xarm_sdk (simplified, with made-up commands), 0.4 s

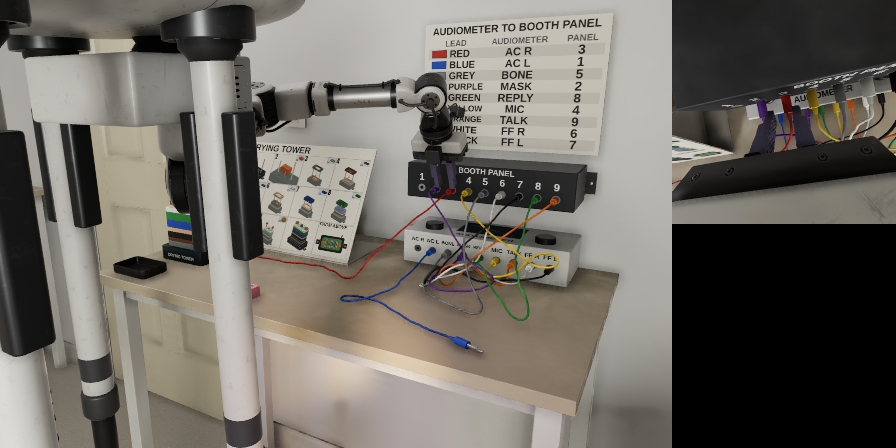R 816 -167 210, 45 0 -89, 1 -100 1, 23. Base. Camera -361 -603 438, 82 51 -26, 52 -85 -1
arm.set_servo_cartesian([816.3, -167.2, 209.7, 179.5, -27.1, 0.6])
arm.set_gripper_position(181)
base.move(0.0, 0.0, 0.0)

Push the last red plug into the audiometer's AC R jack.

arm.set_servo_cartesian([773.3, -101.1, 217.8, 179.8, -26.6, 4.7])
base.move(0.1, 0.0, 0.0)
